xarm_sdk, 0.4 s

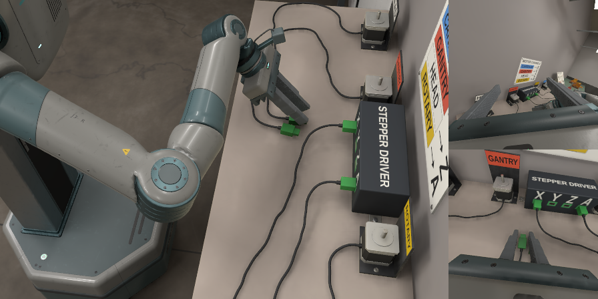R 685 -49 33, 66 -4 -75, -6 -100 0, 28. L 635 301 332, 63 -77 -7, -68 -59 44, 128. Camera 637 -783 870, -11 59 -80, 99 13 -3
right.set_servo_cartesian([684.6, -48.8, 33.4, -179.9, -41.1, -3.6])
right.set_gripper_position(187)
left.set_servo_cartesian([635.1, 301.4, 331.6, 99.2, -63.8, 30.9])
left.set_gripper_position(850)

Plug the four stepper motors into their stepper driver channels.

right.set_servo_cartesian([675.1, -44.3, 19.7, -180.0, -41.1, -3.5])
left.set_servo_cartesian([634.9, 301.4, 331.7, 99.2, -63.9, 30.9])
